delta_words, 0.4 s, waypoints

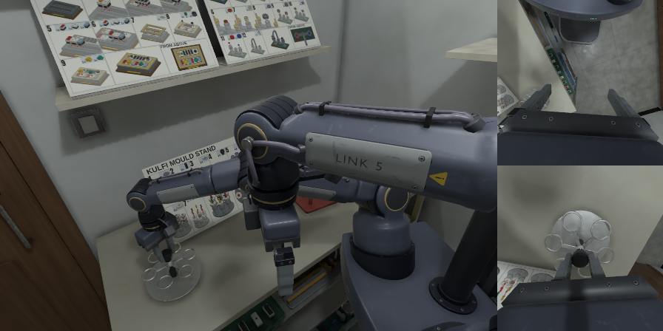R -304 615 546, 0 100 0, -61 0 -79, 30. L 16 351 295, 0 100 0, 11 0 -99, 110. Base. Camera 727, -4 51 86, 100 9 0

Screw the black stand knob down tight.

R left 1 up 1 away 1 cw 54 tipleft 1 close 30 L away 1 tipaway 0 B500500501
